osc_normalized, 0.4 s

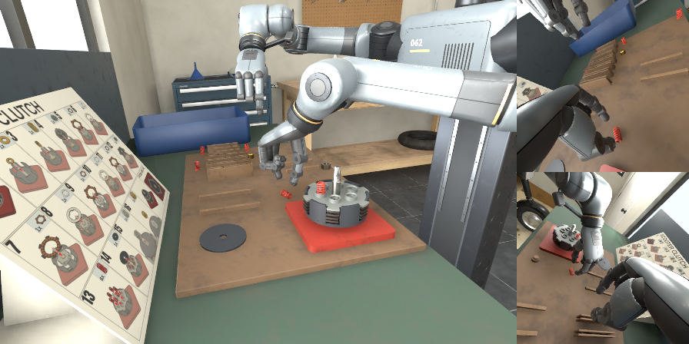R 575 -115 186, 0 0 -100, 55 84 0, 12, tips 17 27 124, 25 67 125, 6 44 75, -13 40 67. L 586 35 63, 0 0 -100, -43 90 0, 15, tips 17 -24 123, 25 -68 125, 6 -44 75, -13 -40 67. Base. Camera 849 541 310, -35 -86 -38, -92 40 -6

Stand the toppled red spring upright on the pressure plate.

[0.000, 0.000, 0.000, 0.000, 0.000, 0.000, 0.75, 0.000, 0.000, 0.000, 0.000, 0.000, 0.000, 0.000, 0.000, 0.000, 0.000, 0.000, 0.000, 0.004, -0.002, -0.131, 0.000, 0.000, 0.000, 0.68, 0.000, 0.000, 0.000, 0.000, 0.000, 0.000, 0.000, 0.000, 0.000, 0.000, 0.000, 0.000, 0.000, 0.000, 0.000]
